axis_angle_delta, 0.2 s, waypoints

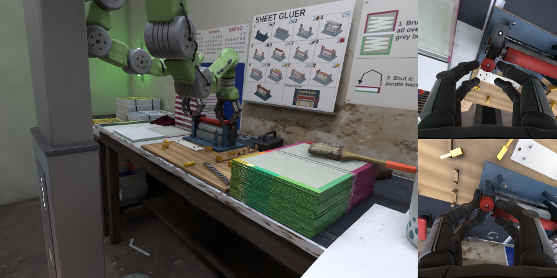R 533 25 999, 15 5 -99, -35 94 0, 28, tips 18 -22 146, 18 22 146, -18 22 146, -18 -22 146. L 497 237 997, 0 0 -100, 34 -94 0, 29, tips 18 23 147, 18 -22 147, -18 -22 147, -18 22 147. Base. Camera -251 -766 1185, 63 74 -25, 77 -64 5

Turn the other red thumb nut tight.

right position: 0.1 0.0 0.1; rotation: 0.41 0.39 -0.82 0.4; gripper: 2.0; thumb: 0.0 0.5 0.0; index: 0.0 -0.4 0.0; middle: 0.0 -0.4 0.0; ring: 0.0 0.5 0.0
left position: 0.0 0.0 0.0; gripper: 1.9; thumb: 0.0 -0.6 0.0; index: 0.0 0.5 0.0; middle: 0.0 0.6 0.0; ring: 0.0 -0.5 0.0
base: 0.0 0.0 0.0
